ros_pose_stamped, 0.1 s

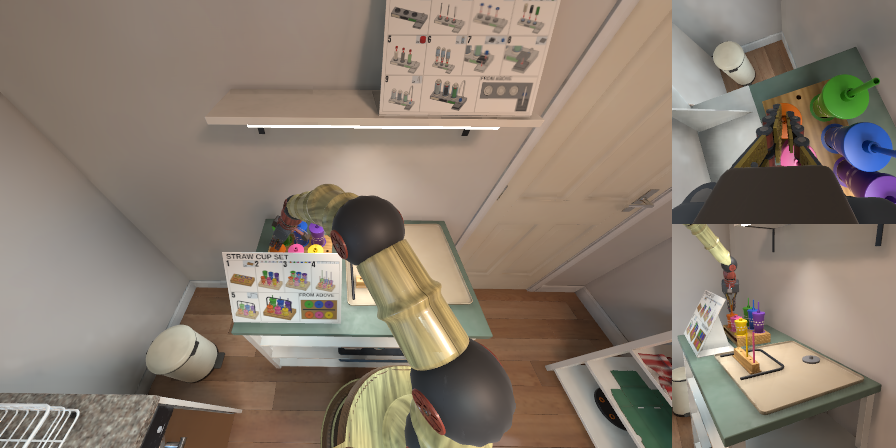R 613 444 171, 14 43 -89, 95 -32 -1, 6. Base. Camera 57 197 916, 67 0 -75, 1 -100 0
pose: {position: {x: 0.6128, y: 0.4436, z: 0.1707}, orientation: {x: -0.790, y: -0.566, z: -0.190, w: 0.139}}
gripper: {position: 0.0063}
base: {forward: 0.0000, left: 0.0000, turn_left: 0.000}

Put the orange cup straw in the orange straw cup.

pose: {position: {x: 0.6133, y: 0.4433, z: 0.1697}, orientation: {x: -0.790, y: -0.566, z: -0.189, w: 0.140}}
gripper: {position: 0.0225}
base: {forward: 0.0001, left: 0.0002, turn_left: 0.000}
